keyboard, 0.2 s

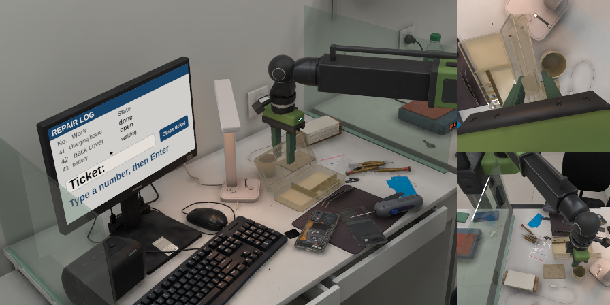R 99 944 1635, 0 100 0, -71 0 70, 36. Camera 1010, -3 49 87, 100 5 0

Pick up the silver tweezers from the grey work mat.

> a5 w5
